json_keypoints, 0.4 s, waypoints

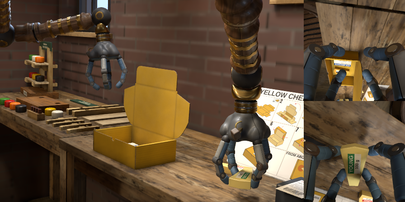R 605 -414 72, 4 -1 -100, 14 99 -1, 65, tips 0 -51 178, 50 1 178, 2 34 178, -36 -2 178. L 522 349 227, 4 -20 -98, 49 86 -16, 65, tips 0 42 179, 43 0 178, 0 -43 178, -43 0 179. Base. Camera -165 -1270 452, 48 86 -16, 88 -48 4
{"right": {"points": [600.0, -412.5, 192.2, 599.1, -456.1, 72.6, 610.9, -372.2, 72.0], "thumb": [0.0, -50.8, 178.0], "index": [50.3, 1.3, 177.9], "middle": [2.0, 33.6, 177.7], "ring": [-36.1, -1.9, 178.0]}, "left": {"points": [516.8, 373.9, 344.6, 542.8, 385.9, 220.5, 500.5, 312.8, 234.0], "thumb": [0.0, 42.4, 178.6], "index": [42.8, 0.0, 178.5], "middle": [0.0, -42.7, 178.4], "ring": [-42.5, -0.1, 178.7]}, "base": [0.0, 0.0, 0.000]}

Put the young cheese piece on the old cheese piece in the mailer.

{"right": {"points": [571.4, -353.2, 250.0, 579.9, -389.4, 130.7, 594.2, -321.4, 131.3], "thumb": [0.0, -45.5, 176.7], "index": [44.3, -4.7, 175.9], "middle": [-5.0, 24.6, 173.7], "ring": [-28.1, 5.1, 173.9]}, "left": {"points": [516.3, 373.8, 344.9, 542.4, 385.9, 220.8, 500.0, 312.6, 234.3], "thumb": [0.0, 42.8, 178.1], "index": [43.1, 0.0, 178.5], "middle": [0.0, -43.0, 178.5], "ring": [-42.7, -0.1, 178.7]}, "base": [0.1, 0.0, 0.000]}
